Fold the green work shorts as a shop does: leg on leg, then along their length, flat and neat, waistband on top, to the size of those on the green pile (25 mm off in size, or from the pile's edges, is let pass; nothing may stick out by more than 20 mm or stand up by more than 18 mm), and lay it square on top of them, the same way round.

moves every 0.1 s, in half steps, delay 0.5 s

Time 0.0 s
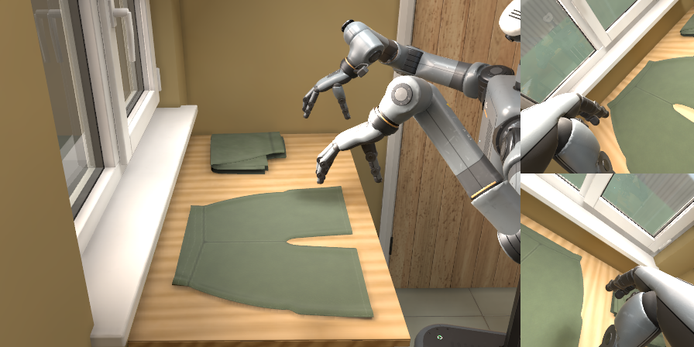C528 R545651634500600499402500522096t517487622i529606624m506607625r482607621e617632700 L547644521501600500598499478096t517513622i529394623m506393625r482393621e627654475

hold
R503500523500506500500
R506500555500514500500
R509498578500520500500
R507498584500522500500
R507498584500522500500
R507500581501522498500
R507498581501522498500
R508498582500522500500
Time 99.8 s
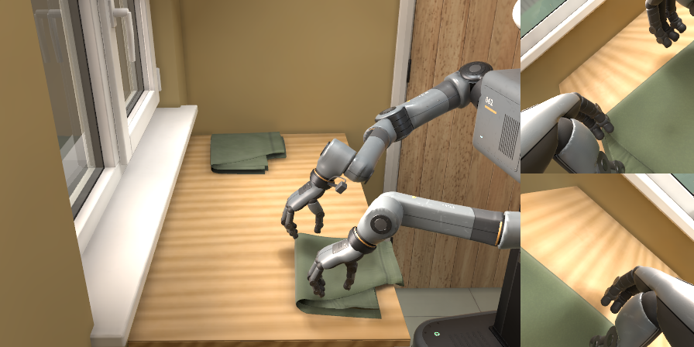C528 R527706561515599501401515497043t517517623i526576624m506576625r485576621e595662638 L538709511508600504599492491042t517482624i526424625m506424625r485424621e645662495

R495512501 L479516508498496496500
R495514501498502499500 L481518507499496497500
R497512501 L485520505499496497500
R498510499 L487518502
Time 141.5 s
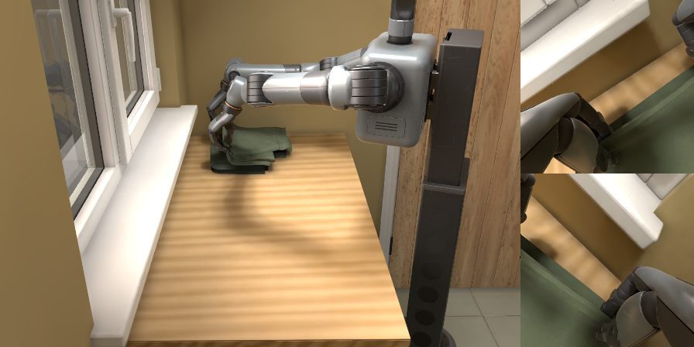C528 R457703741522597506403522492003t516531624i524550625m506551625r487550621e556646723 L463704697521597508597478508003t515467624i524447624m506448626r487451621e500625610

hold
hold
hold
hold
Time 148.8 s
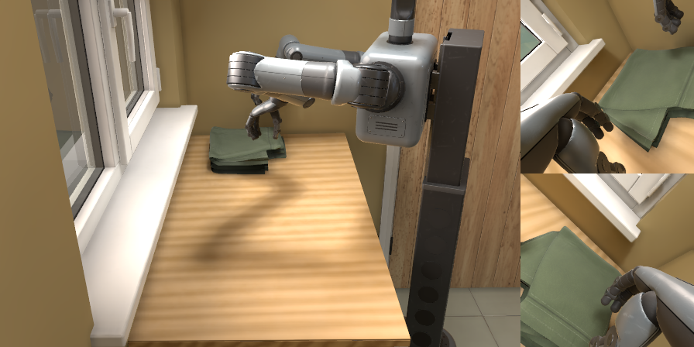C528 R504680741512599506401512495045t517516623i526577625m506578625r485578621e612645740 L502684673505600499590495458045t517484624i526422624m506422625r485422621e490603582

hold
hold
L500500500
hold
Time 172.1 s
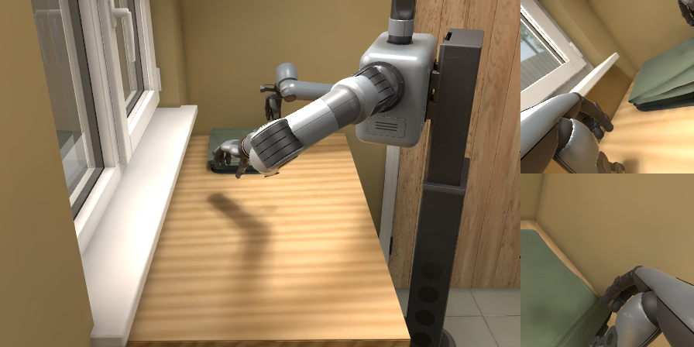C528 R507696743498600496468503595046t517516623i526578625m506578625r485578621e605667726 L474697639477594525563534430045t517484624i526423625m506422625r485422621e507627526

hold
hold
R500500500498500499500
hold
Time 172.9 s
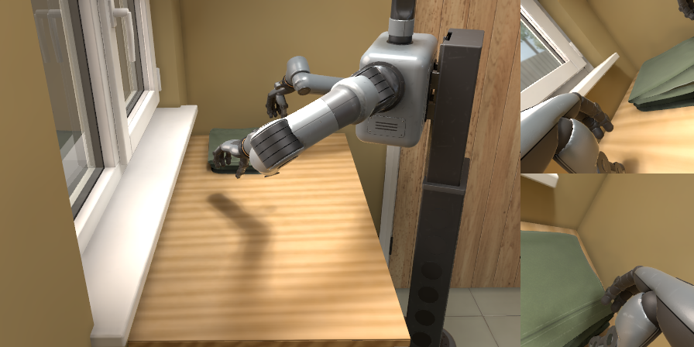C528 R510691735502600497443503582046t517516623i526578625m506578625r485578621e611664728 L474697639477594525563534430045t517484624i526423625m506422625r485422621e507627526

R517488499501482498500t500483500i502516500m500517500r499516500e526480511 L513490501500502500500t500517500i502483500m500483500r499484500
R517488499500480500500t500483500i502517500m500518500r499516500 L513490501498502499500t500518499i502483500m500482500r499485499
R516488496500478500500t500484498i501514499m500516500r499513500 L512490500498502499500t500517498i501485499m500483500r499487500
R519486495499478497500i501508499r499508500 L513490501
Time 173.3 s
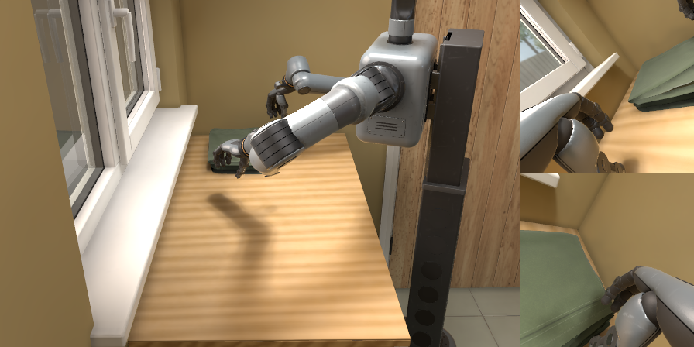C528 R511690734502600497440504580048t517515623i526579625m506579625r485579621e614663728 L475697639477594526563534430048t517485624i526421625m506421625r485421621e507627526

R521486496499478497500i500504499r499507500 L513488501500502500500r499494500
R521486496500476500500 L515488502498502499500r500496500
R521486496500476500500 L515488502498502499500
R520486498501478498500 L515488502
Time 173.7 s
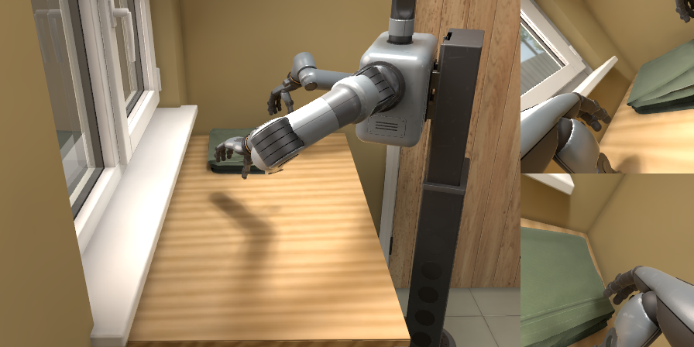C528 R515688734503600498429503570089t517495624i528600625m506600625r483599621e620659730 L478695639478594525562533429089t517505624i528400625m506401625r483402621e507625525

R520486498501478498500 L516488500500502500500
R521486496499476497500 L514490499498502499500
R521486496499476497500 L513490501499502497500
R518486497500478500500 L513488501
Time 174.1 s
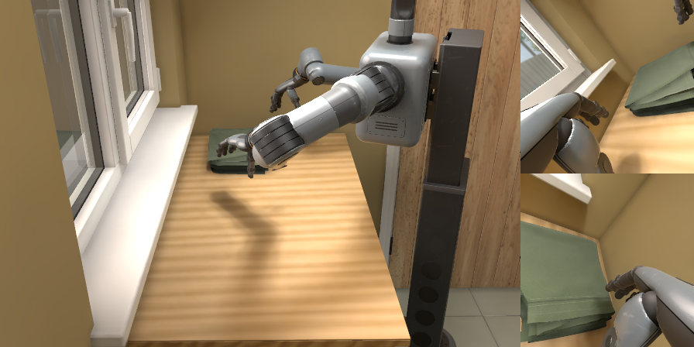C528 R519684733504600499417504556096t517488622i529606624m506607625r482607621e627655731 L481692639479595525562533428096t517513622i529394624m506393625r482394621e507624525

R518488497500480500500 L513488501500504500500
R518488497501480498500 L513490501
R518488497501480498500 L511490502498502499500
R515488498500482500500 L511490502
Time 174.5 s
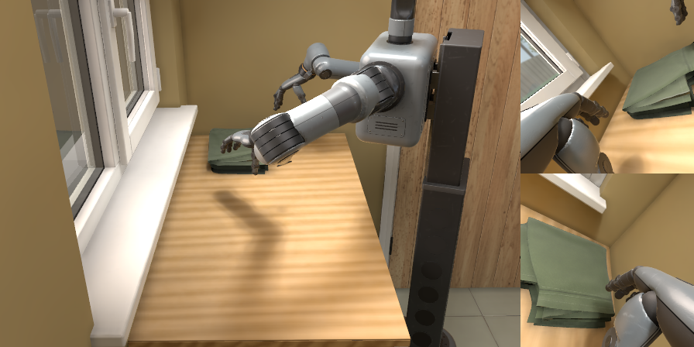C528 R524681733505600500409505541096t517487622i529606624m506607625r482608621e632652731 L484690639480595524561532427096t517513622i529394624m506393625r482393621e508623524

R513490498500486500500 L509492501
R508494498500492500500 L505496499
hold
R500500500 L500500500
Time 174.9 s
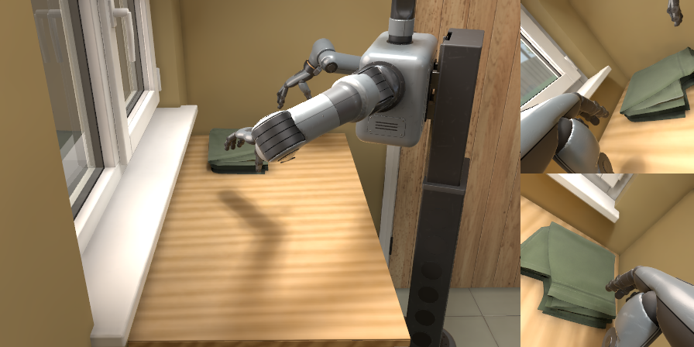C528 R528678732506600502404505526096t517487622i529606624m506607625r482608621e637649730 L487687640480595525559532426096t517513622i529394624m506393625r482393621e508621524

hold
hold
hold
hold
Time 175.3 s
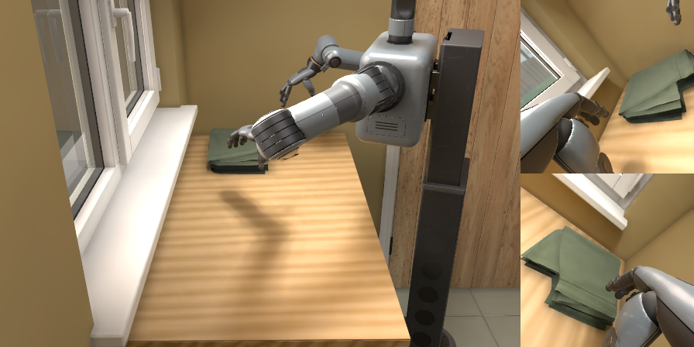C528 R530677732505600503402505517096t517487622i529606624m506607625r482608621e639648729 L488686640481595524559531426096t517513622i529394624m506393625r482393621e508621524

R500502500
hold
hold
hold
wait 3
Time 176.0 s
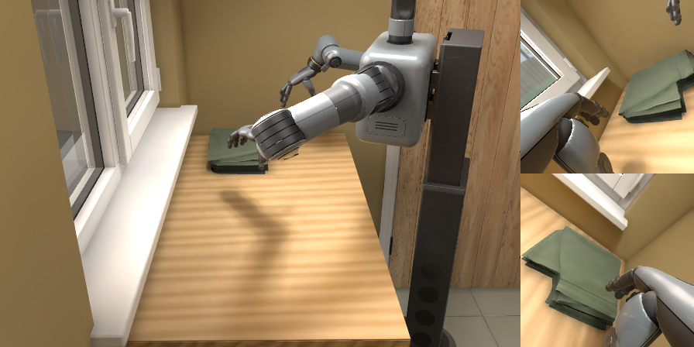C528 R530677732505600503402505518096t517487622i529606624m506607625r482608621e639648729 L488686640481595524559531426096t517513622i529394624m506393625r482393621e508621524

hold
hold
hold
hold
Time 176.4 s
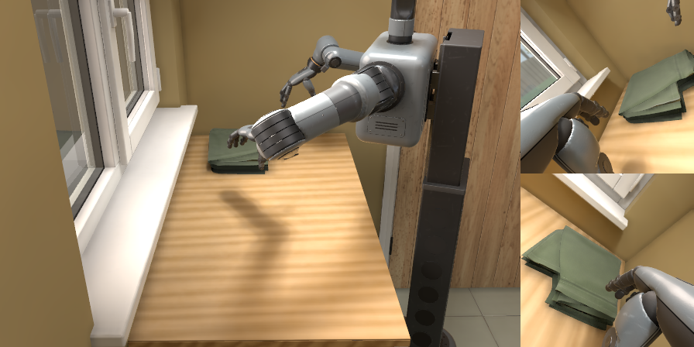C528 R530677732505600503402505518096t517487622i529606624m506607625r482608621e639648729 L488686640481595524559531426096t517513622i529394624m506393625r482393621e508621524

hold
hold
hold
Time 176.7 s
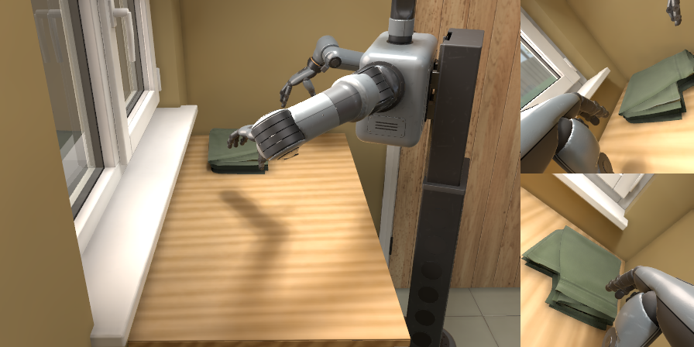C528 R530677732505600503402505518096t517487622i529606624m506607625r482608621e639648729 L488686640481595524559531426096t517513622i529394624m506393625r482393621e508621524

hold
hold
hold
hold
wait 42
done
